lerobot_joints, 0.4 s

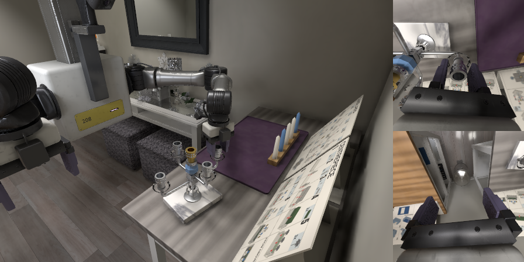R joints 110 57 -87 98 -76 108 -136, 500 -340 332, 0 0 -100, 0 100 0, 94. L joints 91 32 -87 92 -89 93 -143, 564 139 170, 0 0 -100, 39 92 0, 42. Torso joints 359. Base. Camera 905 -400 593, -55 68 -48, 79 62 -2
{"right_j1.pos": 110.4, "right_j2.pos": 56.7, "right_j3.pos": -87.4, "right_j4.pos": 97.9, "right_j5.pos": -75.7, "right_j6.pos": 107.7, "right_j7.pos": -136.3, "right_grip.pos": 100, "left_j1.pos": 91.0, "left_j2.pos": 31.7, "left_j3.pos": -87.3, "left_j4.pos": 91.6, "left_j5.pos": -88.9, "left_j6.pos": 93.2, "left_j7.pos": -143.1, "left_grip.pos": 45, "t1.pos": 358.8, "forward.pos": 0.0, "left.pos": 0.0, "turn_left.pos": 0.0}

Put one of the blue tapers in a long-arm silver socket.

{"right_j1.pos": 110.3, "right_j2.pos": 56.7, "right_j3.pos": -87.4, "right_j4.pos": 98.0, "right_j5.pos": -75.6, "right_j6.pos": 107.7, "right_j7.pos": -136.2, "right_grip.pos": 100, "left_j1.pos": 93.9, "left_j2.pos": 33.9, "left_j3.pos": -85.6, "left_j4.pos": 91.8, "left_j5.pos": -86.3, "left_j6.pos": 96.6, "left_j7.pos": -143.9, "left_grip.pos": 45, "t1.pos": 358.8, "forward.pos": 0.0, "left.pos": 0.0, "turn_left.pos": 0.0}
